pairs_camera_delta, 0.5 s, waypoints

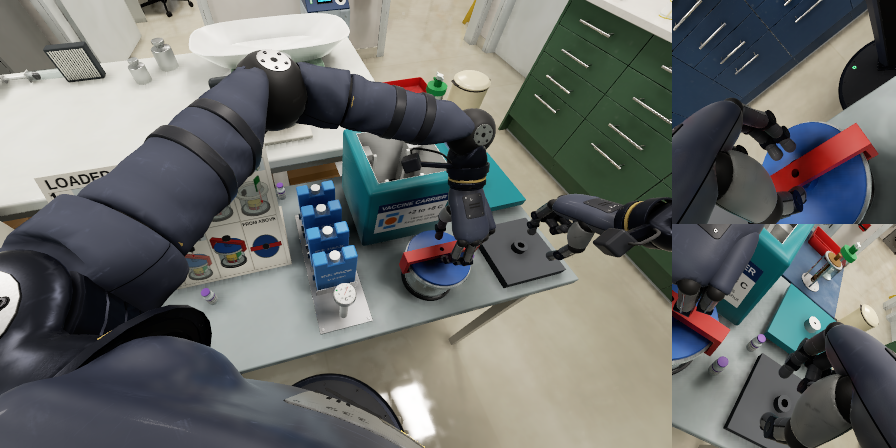R 377 32 521, 0 57 82, -24 -80 55, 23, tips 15 20 124, 16 73 126, 7 43 74, -10 40 66, -22 39 60. L 217 43 572, -3 50 87, -24 -84 48, 34, tips 15 -22 124, 24 -71 125, 6 -71 125, -10 -41 64, -22 -39 58. Base. Camera 648, 0 -57 -82

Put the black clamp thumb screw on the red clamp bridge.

R: position x=-1 y=-2 z=+0 rotation rx=+0.1 ry=+0.0 rz=+0.0 grip=-1 thumb thumb_x=+0 thumb_y=+0 thumb_z=+0 index index_x=+0 index_y=+0 index_z=+0 middle middle_x=+0 middle_y=+0 middle_z=+0 ring ring_x=+0 ring_y=+0 ring_z=+0 little little_x=+0 little_y=+0 little_z=+0 | L: position x=-1 y=-10 z=-12 rotation rx=+0.1 ry=+0.1 rz=-0.1 grip=+3 thumb thumb_x=+0 thumb_y=+3 thumb_z=+0 index index_x=+0 index_y=-3 index_z=+0 middle middle_x=+0 middle_y=-2 middle_z=+0 ring ring_x=+0 ring_y=+1 ring_z=+2 little little_x=+0 little_y=+0 little_z=+1 | base forward=+0 left=+0 turn_left=+0.0
